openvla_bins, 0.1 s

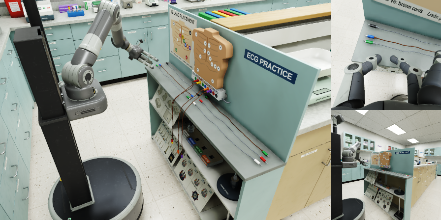R -124 -364 1842, 71 43 55, 45 33 -83, 22, tips 0 -24 176, 30 125 157, 0 21 178, -30 125 157. Base. Camera 1580, -2 -83 -56

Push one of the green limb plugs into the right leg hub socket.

125 126 136 133 128 132 37 128 128 128 128 128 128 128 128 128 128 128 128 128 128 128
